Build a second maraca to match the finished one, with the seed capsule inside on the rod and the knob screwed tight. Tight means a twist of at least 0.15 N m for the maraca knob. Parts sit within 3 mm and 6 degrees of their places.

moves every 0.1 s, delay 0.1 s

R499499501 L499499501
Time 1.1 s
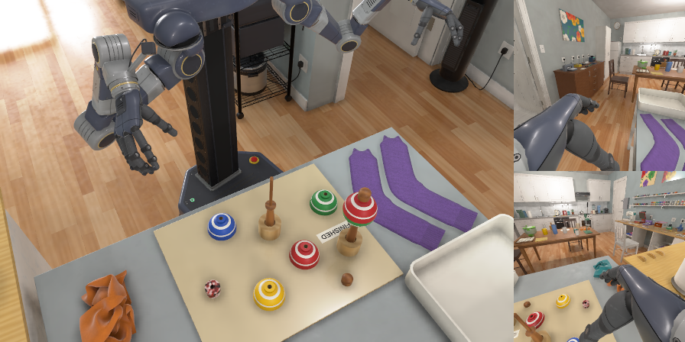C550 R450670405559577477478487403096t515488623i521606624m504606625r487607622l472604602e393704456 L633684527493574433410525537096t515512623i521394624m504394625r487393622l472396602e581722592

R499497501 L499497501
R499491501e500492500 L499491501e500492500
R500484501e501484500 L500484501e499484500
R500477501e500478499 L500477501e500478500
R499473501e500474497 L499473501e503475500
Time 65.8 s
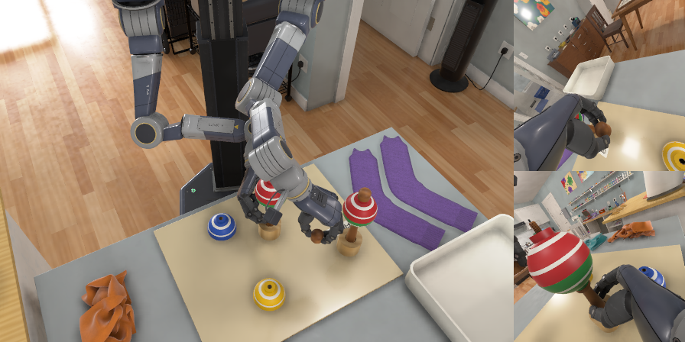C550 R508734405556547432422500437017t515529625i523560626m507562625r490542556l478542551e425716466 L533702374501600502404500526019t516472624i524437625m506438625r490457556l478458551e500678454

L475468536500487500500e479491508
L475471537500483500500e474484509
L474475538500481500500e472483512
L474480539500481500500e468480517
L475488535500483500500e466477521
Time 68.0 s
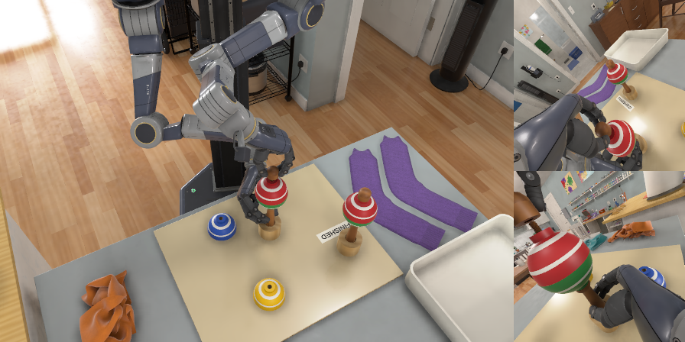C550 R508734405556547432423500437017t515529625i523560626m507562625r490542556l478542551e425715466 L509689405500600500403500476020t515472624i523437626m507438625r490457556l478458551e472666472

L500505501e498496501
L500505501e498497502
Rt503519494i499489496m499491496r500501500 L501503501
Lt501486496m499506497
Lt501485495i499509497m499507497
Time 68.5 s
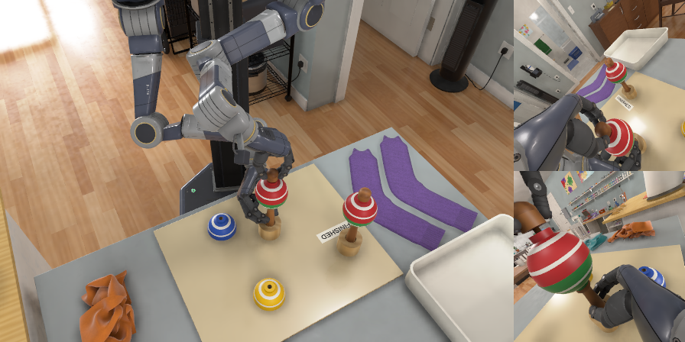C550 R508734405556547432423500437017t516529625i524560626m506562625r490543556l478542551e425715466 L509691405501600499403501476020t515472624i523437625m506438625r490457556l478458551e471664474

Lt501483495i499510497
Rt503523492i497488496m499490495 L500501501500504500500t502479493i499512496m500509496
Rt504529488i497485494m499487493 L500501501500521500500t503472490i498515495m500512495e487499518
Rt504530488i497484494 L500501501501539500500
R500499501m500487494 L500501502501548500500t503471489i497516494m499513494
L500501501500550500500
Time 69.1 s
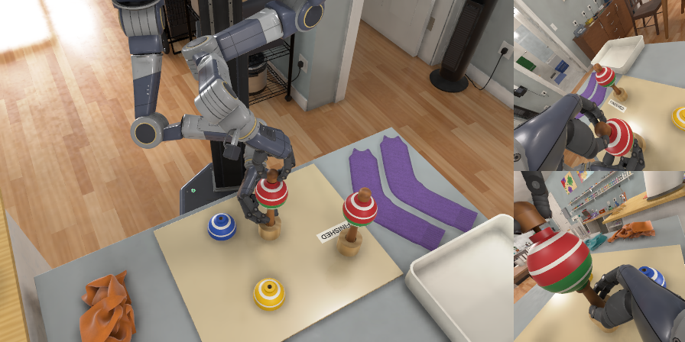C550 R508734405556547432422500437016t516530624i525560626m506561624r490543556l478542551e425715466 L509691405500600500400500506018t515471624i524438625m506438625r490457556l478458551e466665481

L500501500500550499500m500513495
L500501500500550499500m500512495
L500501500500550500500e494490509
L500501500500549500500
L500501501499548500500
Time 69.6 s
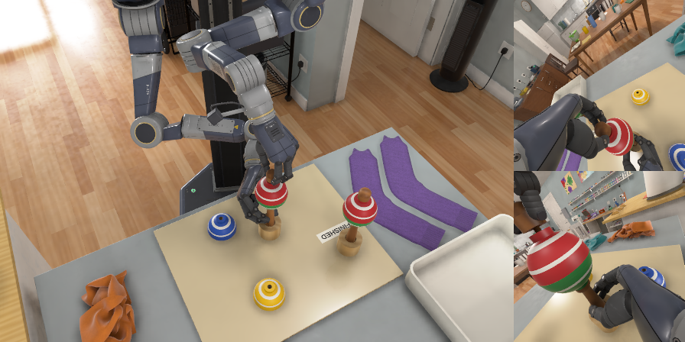C550 R508734405556547432422500437016t516530624i525560626m507561625r490543556l478542551e425715466 L509691405500600500445500583018t515471624i524438625m506439625r490457556l478458551e461666491

L500501501499548500500
L500501501500549500500e513482469
L500501500500550500500
L500501500500550501500e523478460
L500501501500550501500
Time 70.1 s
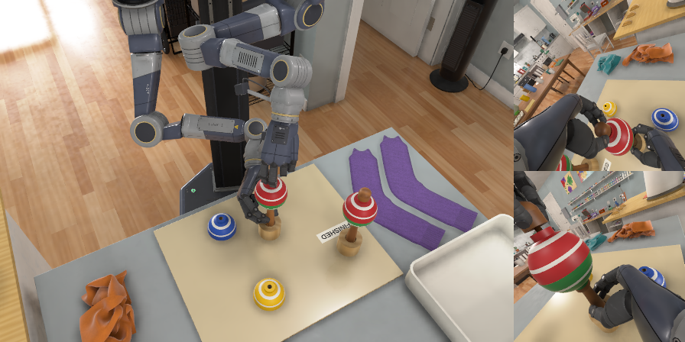C550 R508734405556547432422500437016t516530624i525560626m507561625r490543556l478542551e425715467 L509691404501600500531500595018t515471624i524438625m505439625r490457556l478458551e466657479

R500499500 L500501501500551501500e531487462
L501501501500550501500t503475491i497514495m500510495e531478468
L501501502500534501500t501489497i499506498m500505498e523478479
R500499501499500500500 L500500502500514501500t500501500i500499500m500499500
Lt500502500i500498500m500498500
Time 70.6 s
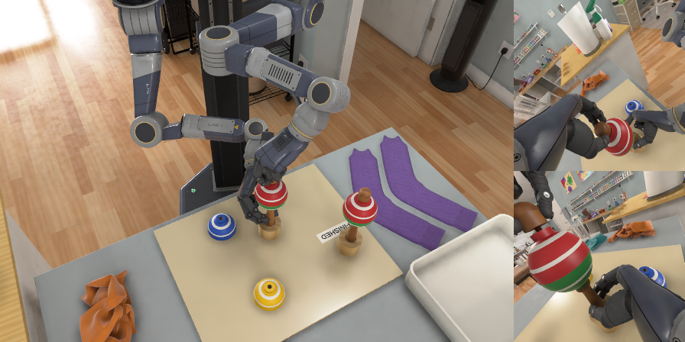C550 R508734405556547432423500437016t516530624i525560626m507561625r490543556l478542551e425715467 L509691404499600499591501541019t515472624i524437625m505439625r490457556l478458551e480646462

Ri496483493 Lt500502500i500497500m500497500
Lt500503500i500496500m500496500
Lt500507500i500492500m500491500r500502504l500501503
Lt500506500r500501503
Lt500503500r500502507l501502506
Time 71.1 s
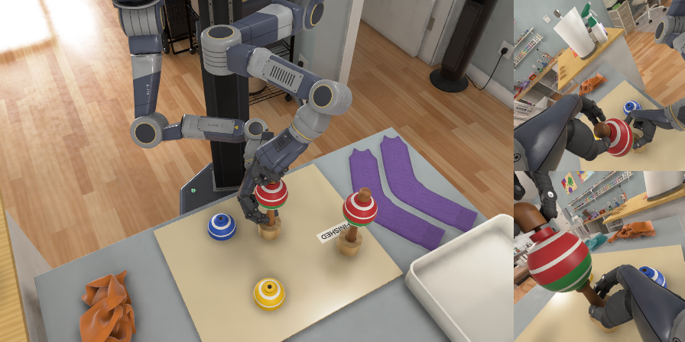C550 R508734405556547432423500437016t516530624i525560626m507561625r490543556l478542551e425715466 L509692404499600500592501539030t515477624i524431625m505433625r490457557l478458551e480646462

Lm501498501r500500504l500501503
L500500501500499500500t500499500r500500504l500500503
L500500501500484500500r500500502l500500502e491487510
L500500501500464500500r500500502
L500499502500453499500
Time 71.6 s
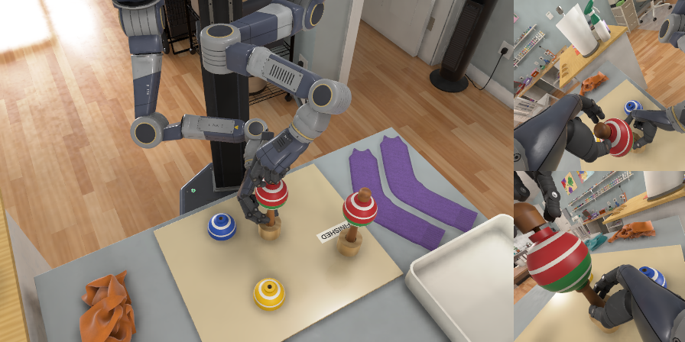C550 R508734405556547432423500437016t516530624i525560626m507561625r490543556l478542551e425716466 L509692404499600500588501547037t515479624i524427625m506427626r490459564l478460557e479644464

R500499501 L499498502500451499500r500501501l501500501
Rt503530488m499488495 L499498501499450499500r500501501e471512540
L500499501499450499500r500501501
L501499501499452499500l500501501
L501500501500454499500
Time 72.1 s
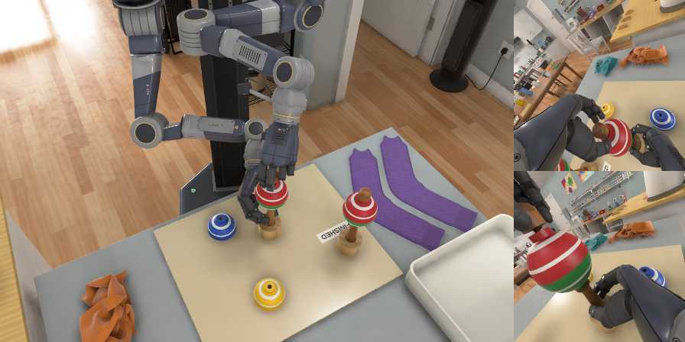C550 R508734405556547432423500437016t516530624i525560626m507562625r490543556l478542551e425715466 L508692404500600500517500599037t515479624i524427625m506427626r490460565l479460559e463648484

L500500500500455499500e492520521
L500499500500455499500
L500499500500455499500
L500500501500453500500
L501499501499451500500e509510481
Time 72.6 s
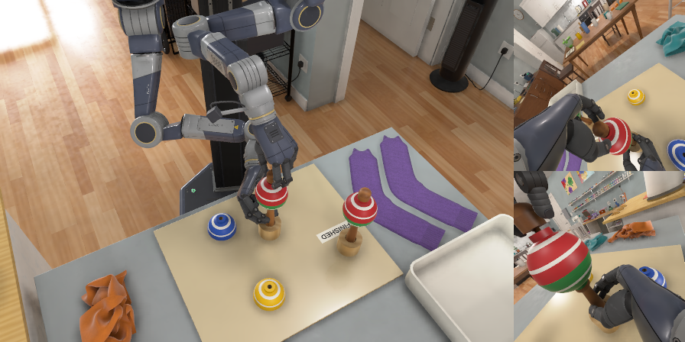C550 R508734405556547432423500437016t516530624i525560626m507562625r490543556l478542551e425715466 L508692404501600500437500578037t515479624i524427625m506427626r490460566l479461560e459660493

L501499500500450500500
L500500500500450500500e515490467
L501500501500450500500
L501499501500460500500
L501499501500479500500e512491481
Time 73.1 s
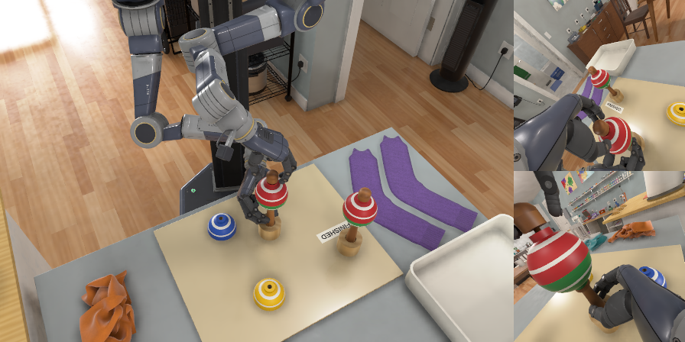C550 R508734405556547432423500437016t516530624i525560626m507562625r490543556l478542551e425715466 L508692404501600500400501497037t515479624i524427625m506427626r490460566l479461560e466660479

L500499502
hold
hold
hold
hold
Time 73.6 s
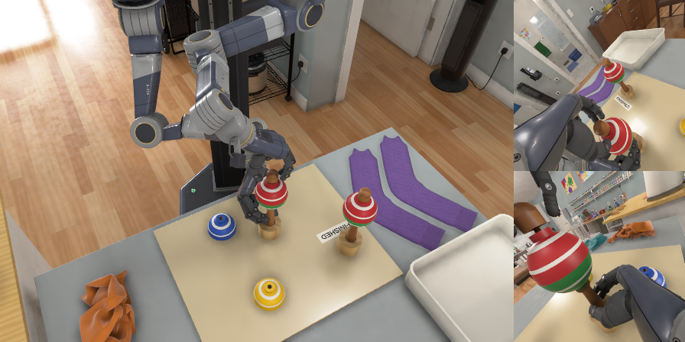C550 R508734405556547432423500437016t516530624i525560626m507562625r490543556l478542551e425715466 L508691404502600500402502478037t515479624i524427625m506427626r490460566l479461560e469657475

R501499501
R501499501
hold
hold
L503498501500500501500
L505497502500500502500t500496500i500504500m500505500
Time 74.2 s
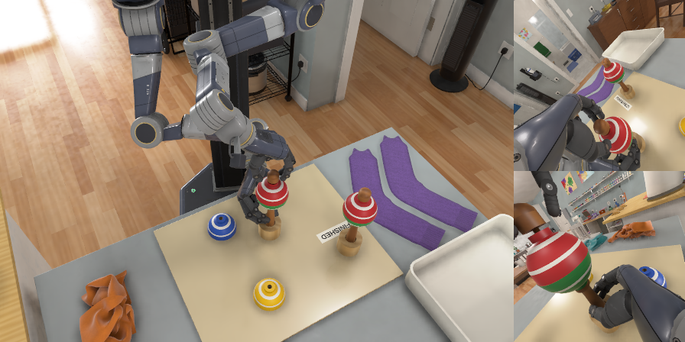C550 R508734405556547432422500437016t516530624i525560626m507562625r490543556l478542551e425715466 L508692404501600501402501478037t515479624i524427625m506427626r490460566l479461560e469657475

L505498502i500505500m500506500
Lt500496500i500505500m500506499
Lt500497500i500505500m500506499
L500499501t500497500i500505500m500505500
Ri496482493 Lt500497500i500505500m500504500
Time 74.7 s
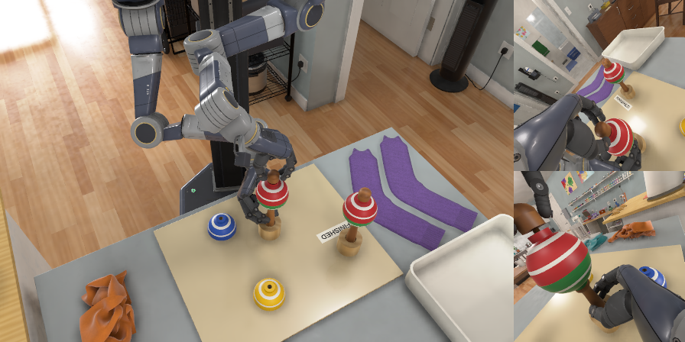C550 R508734405556547432423500437016t516530624i525560626m507562625r490543556l478542551e425715466 L510691404499600501402500478026t515475624i524433625m506434625r490460566l479461560e469657474

Lt500501500i500505500m500499500
Li500505500
Lt500496499i499501499m500503499
Lt501488497i499503498m500506498r500500498l500499498
L500500501499503500500r500500497l501500497
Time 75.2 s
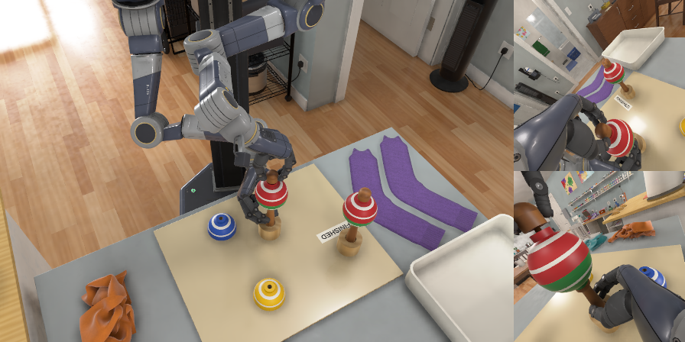C550 R508734405556547432422500437016t516530624i525560626m507562625r490543556l478542551e425715466 L510691404500600501402500478023t515475624i524438626m506436625r490460566l479461560e469657474

L500500501499520500500t501491498l501499497
L500499502500539500500t501490498i499505499m499505498r500500497l501499497e482508529
R501499501 L500499502500548500500t500489498m499506498r500500497
L500499502499549500500t499487497i499506498m500507498l500500498e484500532
L500500501499549500500t499486496i499507498r500500497l500500498
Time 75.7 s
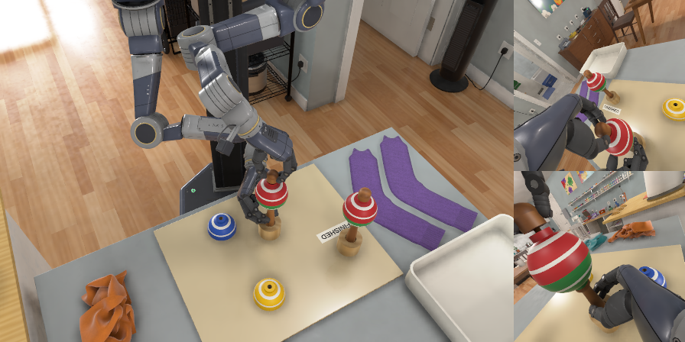C550 R508734405556547432422500437016t516530624i525560626m507562625r490543556l478542551e425715466 L510691404499600501403499526020t516472624i524438625m506437625r490460561l479460555e463660485

L500500501499549500500t499484496i499508498m500508497l500500498e491484519
L501500501499547500500r500499497l500499498
Rm499489496 L501500501499544500500l500499498
L501500502500543500500e504488488
L501500502500544500500r499499499l500499499e509499477
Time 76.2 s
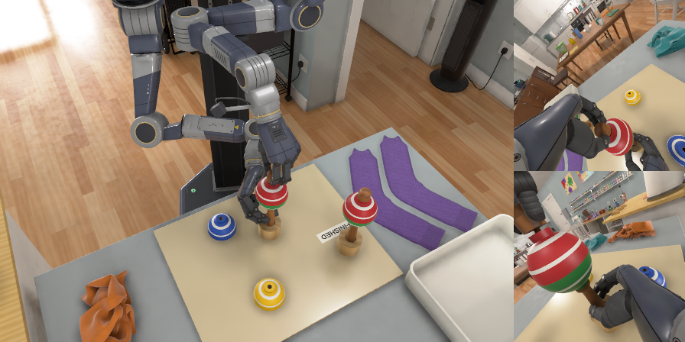C550 R508734405556547432422500437016t516530624i525560626m507562625r490543556l478542551e425715466 L509691404499600501459499591019t516472624i524438625m506437625r490459557l479459552e459651493

L501500501499546500500
L500500500499548500500e520483464
L500500501500549500500r500498499
L500500502500549501500e530487459
L501500502500549501500
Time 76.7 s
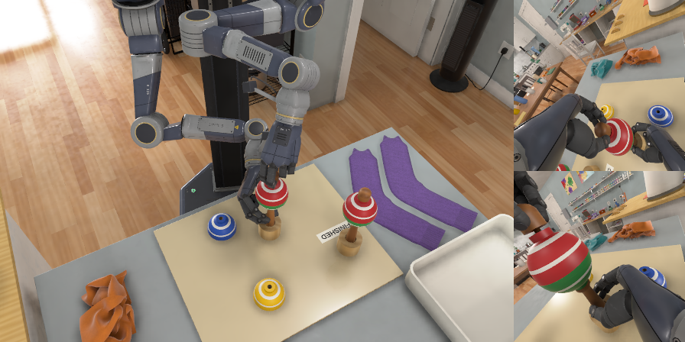C550 R508734405556547432422500437016t516530624i525560626m506562625r490543556l478542551e425715466 L509691404500600500542500591019t516472624i524439625m506437625r490458556l478458551e467646477

L501500501500550500500e534493464
L501500502501539500500t499492498i499503499m500504499e528491474
Ri496481492 L501499502501519501500t499500500i500500501m500501500
Lt500501500i500498500m500498500
L500500502500500500500t500502500i500497500m500497500
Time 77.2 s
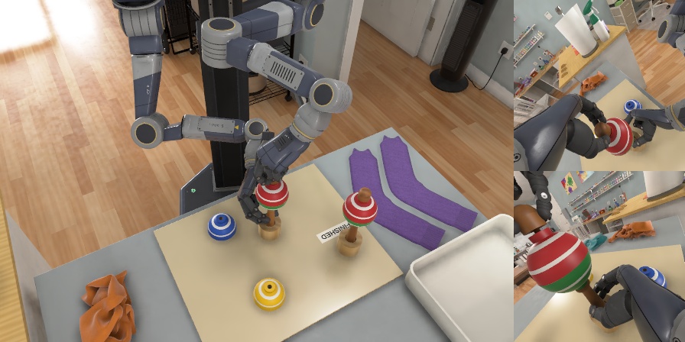C550 R508734405556547432422500437016t515530624i525560626m506562625r490543556l478542551e425716466 L510691404500600500592500540021t516473624i524438626m506437625r490457556l478458551e480642462

Lt500503500i500496500m500496500
Lt500507500i500491500m500493500r500501502l500501501
Lm500494500r500500504l501502505
Lt499503500r500501504l500501503
Lt499500500m500498500r500503504l501502503
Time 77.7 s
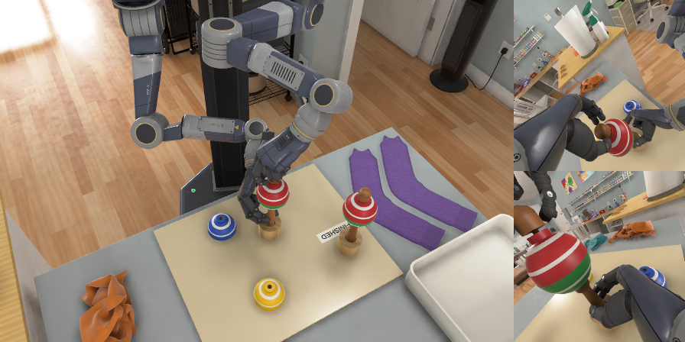C550 R508734405556547432423500437016t515530624i525560626m506562625r490543556l478542551e425716466 L509691404499600500592500540035t516480625i524429626m506429625r490458558l478459553e480642462

Lr500502504l501502503
L500499501500489500500r500502504
L500499501500469500500t500499500r500500502l500500502
L499499501500456500500r500500502l500500501e472500529
L499499502500452500500r500500502l500500501
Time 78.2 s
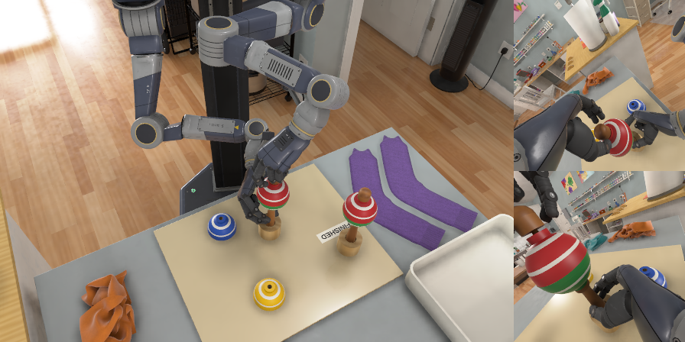C550 R508734405556547432422500437016t515530624i525560626m506562625r490543556l478542551e425716466 L510691404499600501581500559037t515480625i524428626m506427625r490460564l479462558e477642466

L500499502500451499500r500500502l500500501e471508538
L501500501500451499500
L500500500500452499500l500499501
Re500500501 L500499500500453499500e484520531
L500499501500455499500
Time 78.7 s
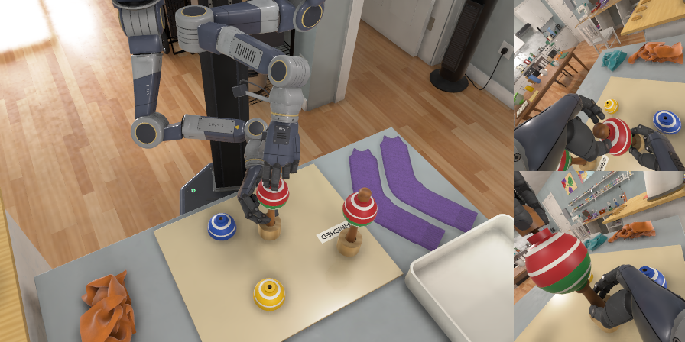C550 R508734405556547432423500437016t515530624i525560626m506562625r490543556l478542551e425715466 L509692404499600501504499600037t515479625i524428626m506427625r490460566l478461559e462648486

L500499501500456499500
L500499500500455499500
L500499500500453500500e504520494
L501500500500451500500
Rt505530487i495480491 L501500501500451500500e511507477
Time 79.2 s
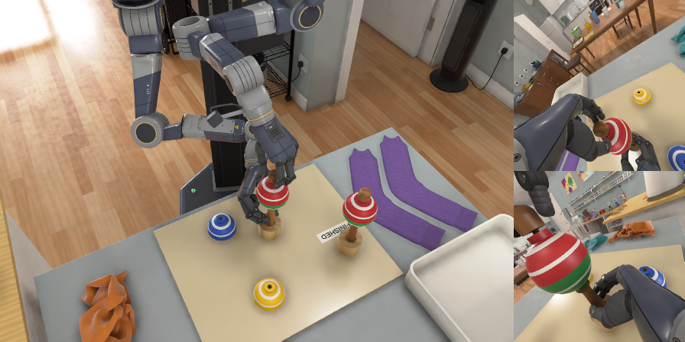C550 R508734405556547432423500437016t515530624i525560626m506562625r490543556l478542551e425715467 L509691404499600501427499569037t515479625i524428626m506427625r490460566l478461560e460659492

L501500501500451500500
L501499501500451500500e519491463
Rt505530488i498481492 L501499501500455500500
L501499501500473501500
L501500501500491501500
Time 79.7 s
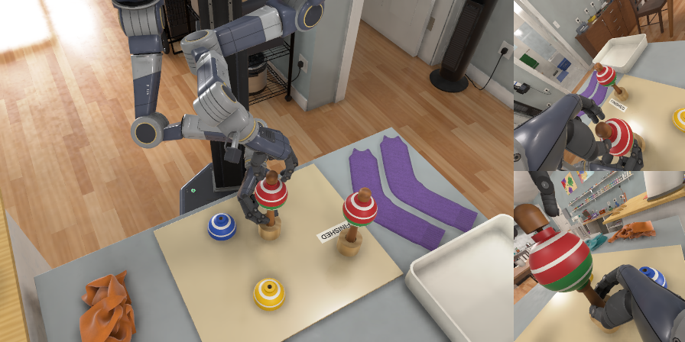C550 R508734405556547432422500437016t515530624i522560626m506562625r490543556l478542551e425715466 L509691404501600500401501486037t515479625i524428626m506427625r490460566l478461560e468659476

hold
hold
L500499502
L500499502501500501500t500495500i500505500m500504500
Lt500494500i500506500m500505500
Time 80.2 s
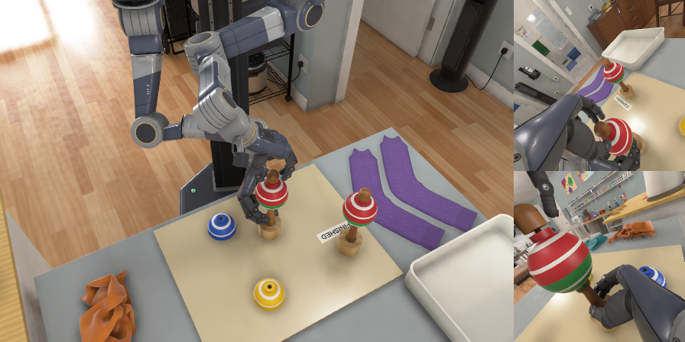C550 R508734405556547432422500437016t516530624i524560626m506562625r490543556l478542551e425715467 L509691404500600500402500478037t515479625i524428626m506427625r490460566l478461560e469658474

L501499501i500506500m500505500
Lt500495500i500506500m500505500
Lt500495500i500506500m500505500
Lt500498500i500501500m500505500
Li499503499m500501499
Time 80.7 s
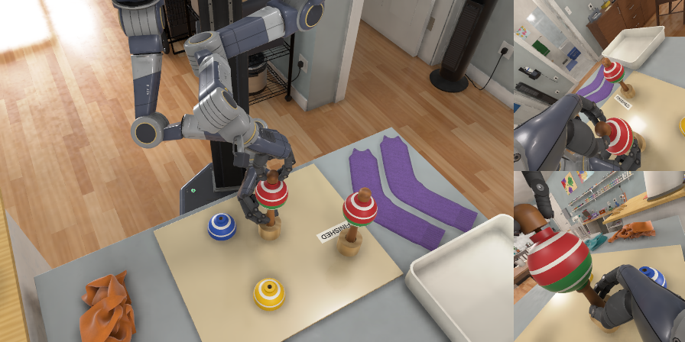C550 R508734405556547432423500437016t516530624i524560626m506562625r490543556l478542551e425715467 L509691404499600501402500478023t515473625i524435626m506434625r490460566l478461560e469658474

Lt500491498i499505499m500502499r500500499l501500499
Lt501485496i499508498m500505498r500500497l501500497
Lt501483495i499509497m500506497
L501500501500503500500t501483495i499510497m500508497r500500497l501500497
L500500501499520500500r500500497l500500498e489503516
L500499501499539501500i498510497r500500497l500500498
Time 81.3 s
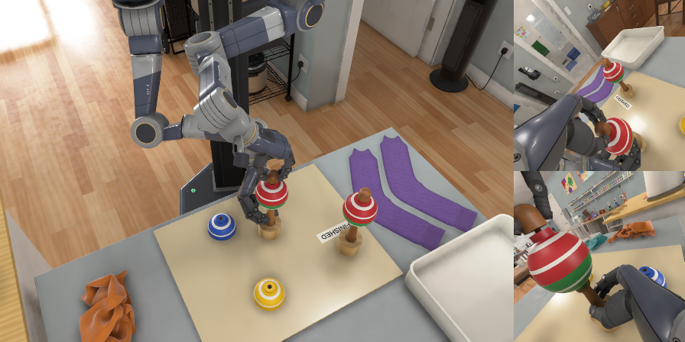C550 R508734405556547432422500437016t516530624i524560626m506562625r490543556l478542551e425715467 L509691404499600501402499480020t515471624i524437626m506436625r490460563l479461557e469658474

L500499503500548500500t502482494m499508497r500500497l500500498
L501500502499550499500i498510497r500500497l500499498e484503532
L501500501499549500500l500499498
L500499501499549500500r500499498l500499498
L501500501499547500500e495479509
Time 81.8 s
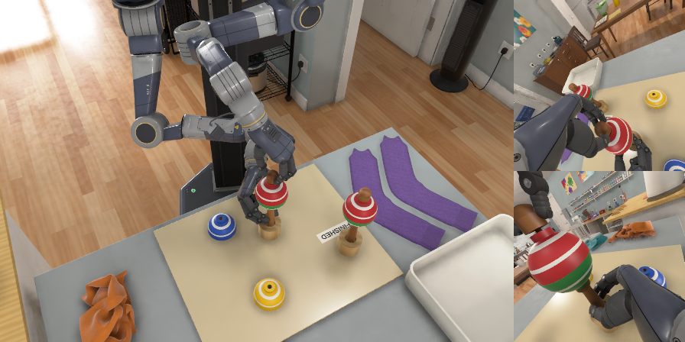C550 R508734405556547432422500437016t516530624i524560626m506562625r490543556l478542551e425716466 L509691404499600501419498559019t515471624i524437626m506436625r490460559l479460553e460659491

L501500501499544500500
Re500499499 L501500501499544500500r499499499l500499499e504486488
L501500501499545500500
Rt503530488i496480491 L501500501499547500500
L500500501499549500500t501482495r500498499
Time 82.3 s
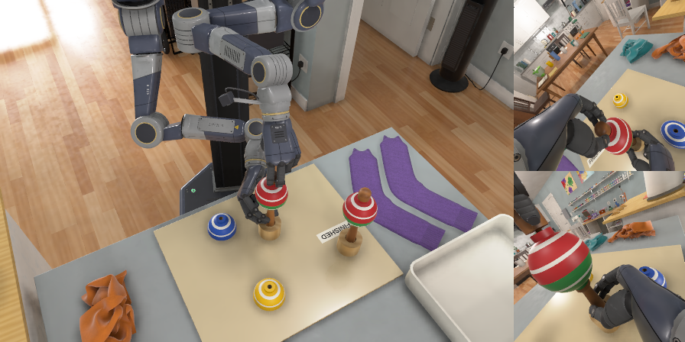C550 R508734405556547432422500437016t516530624i524560626m506562625r490543556l478542551e425715466 L509691404499600501491499600019t515471624i524437626m506436625r490459557l478459551e461650488

L501500501500549500500
Ri499481492 L501500502500549501500e531482459
L501500502500550501500
L500500501500550501500t501483495m500507498e533494465
L500500501500537501500t501492498i499505499m500503499
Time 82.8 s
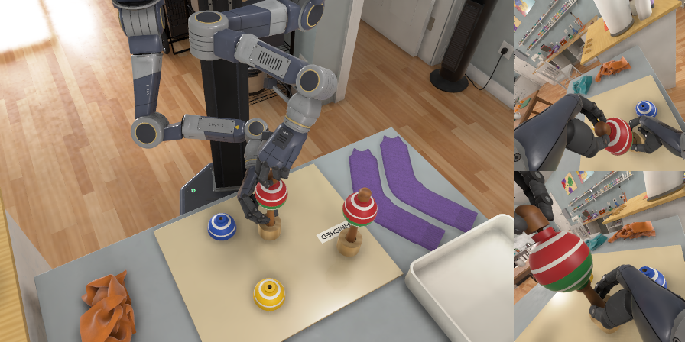C550 R508734405556547432422500437016t515530624i524560626m506562625r490543556l478542551e425715466 L509691404500600500573500568019t515471624i524437626m506436625r490457556l478458551e474642469

L501500502500517501500t501500500i500499500m500499500
Lt500502500i500498500m500498500
Lt500502500i500497500m500497500
Ri496480491m500488495 Lt500503500i500496500m500496500
Lt500507500i500492500m500493500r500501502l500501502
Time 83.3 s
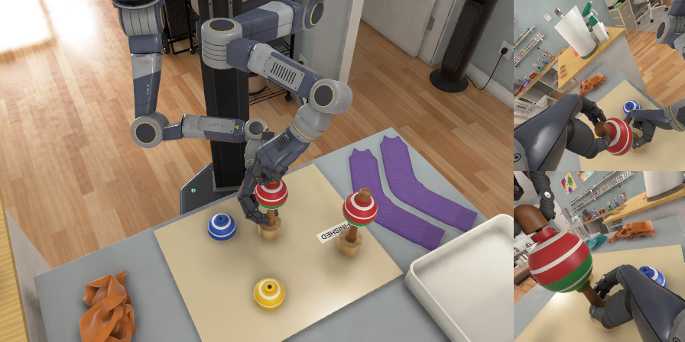C550 R508734405556547432422500437016t515530624i524560626m506562625r490543556l478542551e425715466 L509692404499600500592501540024t516474625i524435626m506434625r490457556l478458551e480642462

L500499501t499507500m500495500r500503504l501502503
Lr500502506l501502505
Lt500501499r500501503
Lt500499500i499500500r500500502
L500500501500487499500r500500502l500500502
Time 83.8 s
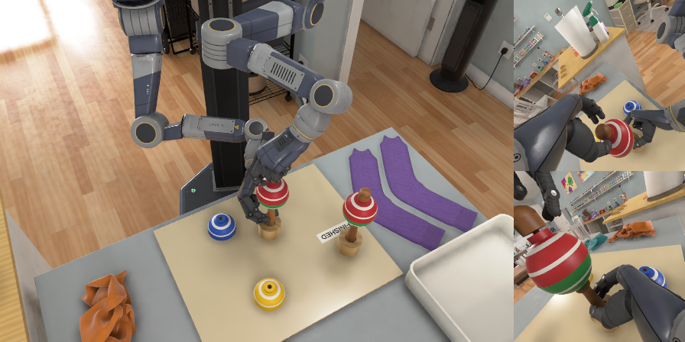C550 R508734405556547432423500437016t515530624i524560626m507562625r490543556l478542551e425715466 L509692404499600501592501540039t515481624i524427626m506428625r490460562l479461556e480642462

L500500501500467499500t500499500e480497520
L500499502500455500500r500500502l500500502
L500499502500451500500r500500502l500500502
L500499501500451499500r500500502e471511538
L500499501500451499500r500500502
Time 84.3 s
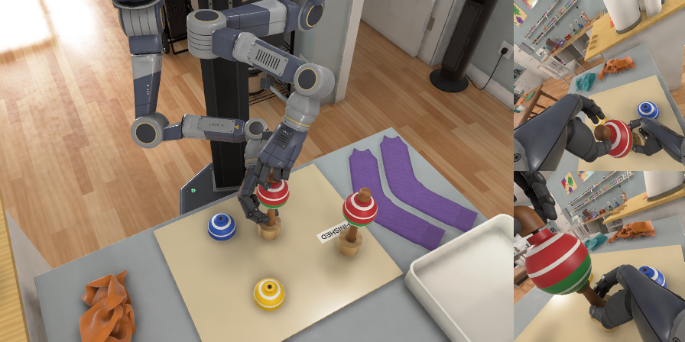C550 R508734405556547432423500437016t515530624i524560626m507562625r490543556l478542551e425715466 L509692404499600501553500585037t515479624i523427626m506428625r490460564l478461559e470643474

L500499501500452499500e479515537
Rt505530488i496481492m499489495 L501500501500454499500
L501499500500455499500
L500499500500455499500
L500499500500455499500
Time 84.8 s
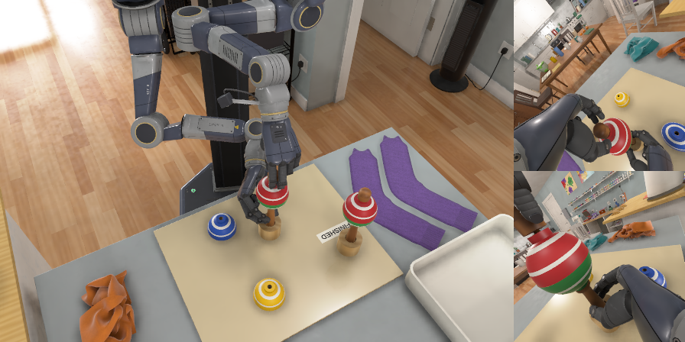C550 R508734405556547432423500437016t515530624i524560626m508562625r490543556l478542551e425715466 L509692405499600501469499595037t515479624i523427626m506428625r490460566l478461559e460652492

L500500501500453500500e504519494
L501500501500451500500
L501500500500451500500
L501500500501451500500e516498467
L501500501501451500500
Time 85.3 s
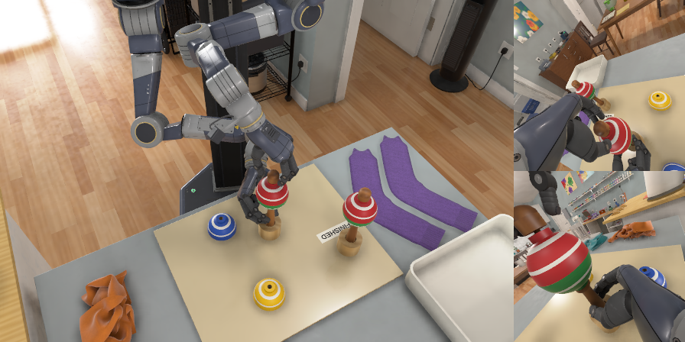C550 R508734405556547432423500437016t515530624i524560626m508562625r490543556l478542551e425715466 L509692404499600500407499536037t515479624i523427626m506428625r490460566l478461559e462661487

L501499501500457500500e520487465
L501499501500475501500
hold
L500499502500499501500
hold
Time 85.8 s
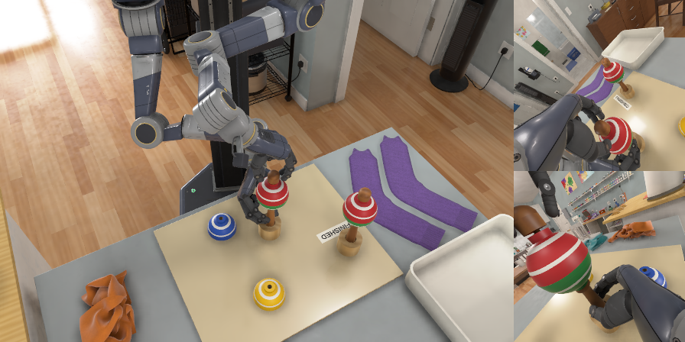C550 R508734405556547432423500437016t515530624i524560626m508562625r490543556l478542551e425716466 L509692404500600500402500478037t515479624i523427626m506428625r490460566l478461559e469657474

hold
L502500502
L503500502t500496500i500506499m501504500
hold
Lt500496500i500506500m500505500
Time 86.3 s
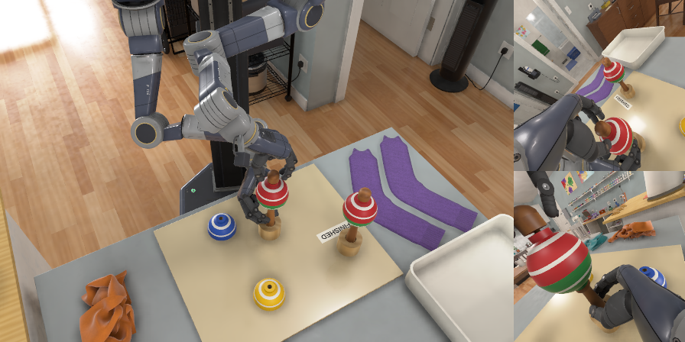C550 R508734405556547432423500437016t515530624i524560626m508562625r490543556l478542551e425715466 L509692405499600500402499478035t515479624i523428626m506429625r490460566l478461559e469658475

Lt500496500i500504500m500505500
Li500504500m500505500
Lt500496500i500505500m500505500
L501499502t500499500i500502500m500505500
Lt500497499m500501499
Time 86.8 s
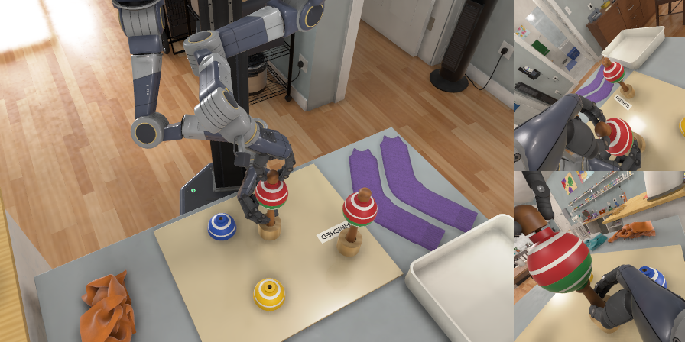C550 R508734405556547432422500437016t516530624i524560626m508562625r490543556l478542551e425715466 L510692405499600500402499478023t515474624i524436625m506436625r490460566l478461559e469658475

Lt500490497i499503498m500503498r500500498l501500498
Lt501483496i499506498m499506497r500500497
L500499501500503500500t501483496i499508498m499507497r500500497l501500497
L500499501500520500500m499508497r500500497
L500500501500539500500i499510497m500509497r500500497l501500498e483509528
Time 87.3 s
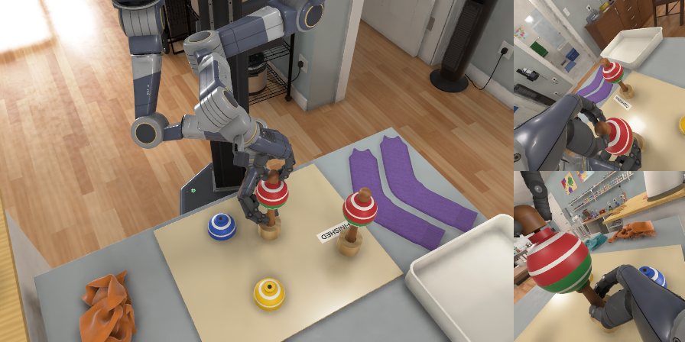C550 R508734405556547432423500437016t516530624i523560626m508562625r490543556l478542551e425715466 L510692404499600500401499484020t515471624i524436625m506437625r490460563l479461557e469658475

L500499502499548500500r500500497l500500498
L500499502499549500500m500508497r500500497l500500498e484501532
L501500501499549500500
L501500501500549500500t501484495m500507497r500499497l500499498
L501500501499547500500e495478509
